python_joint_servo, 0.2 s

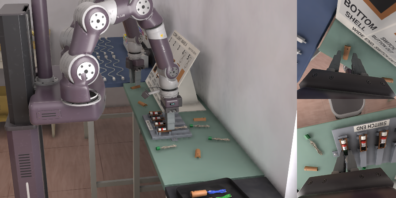R joints -20 18 49 92 -2 18 22, 391 -74 43, 6 0 -100, 0 100 0, 11. L joints 46 42 20 92 1 25 159, 345 488 33, 1 0 -100, 43 -90 0, 34. Torso joints 702. Base. Camera 34 -1517 722, 17 92 -36, 98 -18 0
right.servo_j([-0.341, 0.318, 0.853, 1.608, -0.044, 0.309, 0.380])
right.gripper.move(0.011)
left.servo_j([0.810, 0.736, 0.348, 1.614, 0.009, 0.439, 2.773])
left.gripper.move(0.034)
torso.move(0.702)
base.move(0.000, 0.000, 0.000)

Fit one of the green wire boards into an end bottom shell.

right.servo_j([-0.338, 0.327, 0.858, 1.604, -0.042, 0.301, 0.376])
right.gripper.move(0.009)
left.servo_j([0.809, 0.735, 0.347, 1.614, 0.007, 0.441, 2.775])
